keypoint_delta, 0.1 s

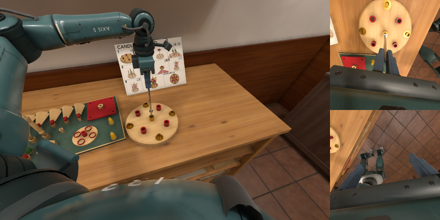R 402 21 138, 0 100 0, 92 0 -39, 110. L -68 307 441, 0 100 -1, 21 0 -98, 7. Base. Head 23 46. Camera 556, 0 72 70, 100 0 0

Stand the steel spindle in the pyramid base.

R500500500 L499505499499500508502500494 B500500500 E499500
